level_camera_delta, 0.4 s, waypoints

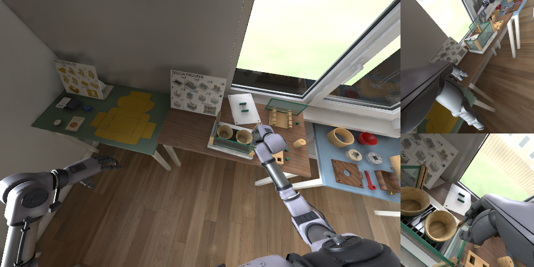R 340 730 357, 2 99 13, 15 -13 98, 20, tips 15 30 124, 22 64 126, 5 64 125, -11 41 65, -27 38 59. L -406 588 99, 0 100 0, -68 0 -73, 96, tips 15 12 123, 26 -105 124, 5 -106 125, -16 -106 122, -40 -102 103. Base. Head -17 63. Camera 1802, 0 89 45, 100 0 0

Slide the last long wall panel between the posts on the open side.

R591520519499500500499t500499499i500501500m500500499r500500500l500500500 L500500500500500500500t500500500i500500500m500500500 B500500500 E501500
